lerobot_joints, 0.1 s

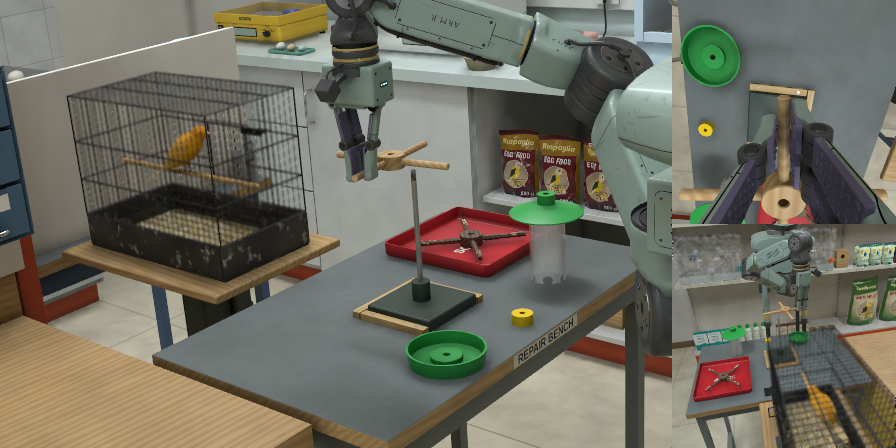R joints 48 119 -72 79 -63 111 -59, 731 -11 257, 0 1 -100, 99 17 0, 8. Torso joints 616. Base. Camera -331 1054 701, 69 -65 -33, -71 -70 -9
{"j1.pos": 47.6, "j2.pos": 119.0, "j3.pos": -72.1, "j4.pos": 78.8, "j5.pos": -62.9, "j6.pos": 110.6, "j7.pos": -58.6, "grip.pos": 7, "t1.pos": 616.4, "forward.pos": 0.0, "left.pos": 0.0, "turn_left.pos": 0.0}

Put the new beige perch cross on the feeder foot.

{"j1.pos": 51.2, "j2.pos": 119.1, "j3.pos": -71.9, "j4.pos": 79.8, "j5.pos": -62.9, "j6.pos": 110.7, "j7.pos": -56.3, "grip.pos": 0, "t1.pos": 616.4, "forward.pos": -0.1, "left.pos": 0.0, "turn_left.pos": 0.0}
